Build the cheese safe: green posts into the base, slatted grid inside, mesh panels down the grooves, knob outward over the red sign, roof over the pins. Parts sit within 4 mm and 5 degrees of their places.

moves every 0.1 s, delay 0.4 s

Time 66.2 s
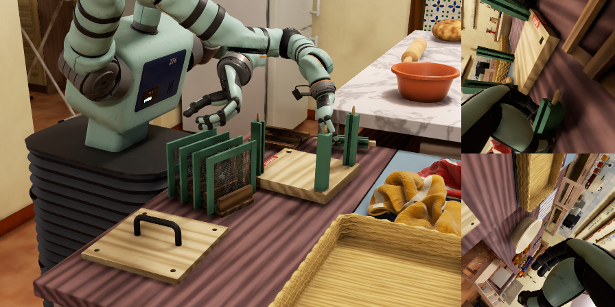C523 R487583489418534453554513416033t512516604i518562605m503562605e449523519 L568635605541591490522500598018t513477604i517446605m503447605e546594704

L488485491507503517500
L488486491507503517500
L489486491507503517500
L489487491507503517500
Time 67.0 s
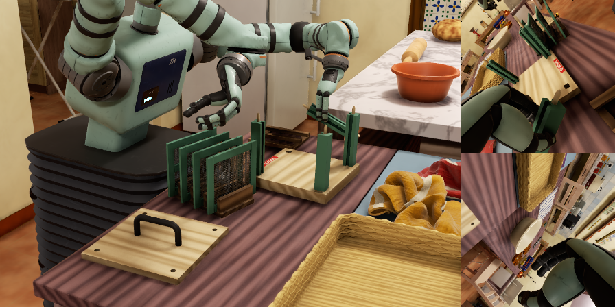C523 R487584489419534453554513417033t512516604i518562605m503562605e449523519 L558617598493599510532493594018t513477604i517446605m504447605e554586684

L488488491507503516500t500484495
L489488491507503517500
L488488491507503517500
L488489491507503517500
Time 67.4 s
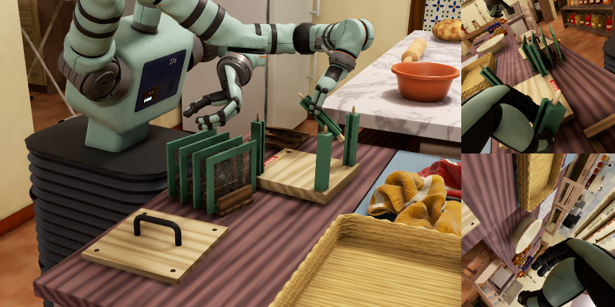C523 R487584489419534453554513417033t512516604i518562605m503562605e449523519 L553612594471594520538493592018t513477604i517446605m504447605e556585676

L488489491507503517500
L488489492507503516500
L487489492507503516500
L487490492506503516500m500508496
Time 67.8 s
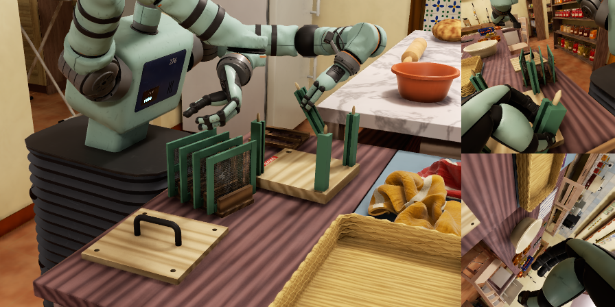C523 R487584489419534453554513417033t512516604i518562605m503562605e449523519 L547607590447578533545494589018t513477604i517446605m504447605e556585663

L488493493506503515500
L490503494506502513500
L492514496504501510500
L495518498502501506500
